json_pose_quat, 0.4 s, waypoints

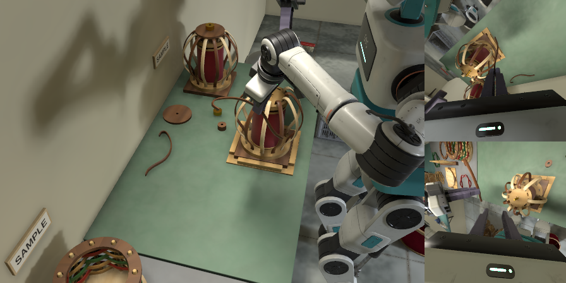R 354 8 366, -1 57 -82, -16 -81 -56, 40. L 407 163 291, 12 -40 -91, 54 79 -28, 4. Base. Camera 412 1019 958, 10 -73 -68, -99 -13 -1
{"right": {"position": [0.354, 0.008, 0.366], "rotation": [0.297, -0.951, 0.074, 0.031], "gripper": 0.040}, "left": {"position": [0.407, 0.163, 0.291], "rotation": [0.114, 0.267, 0.940, -0.181], "gripper": 0.004}, "base": [0.000, 0.000, 0.000]}

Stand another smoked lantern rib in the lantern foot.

{"right": {"position": [0.371, -0.007, 0.390], "rotation": [0.362, -0.932, 0.013, 0.026]}, "left": {"position": [0.372, 0.116, 0.320], "rotation": [0.176, 0.579, 0.778, -0.166], "gripper": 0.000}}
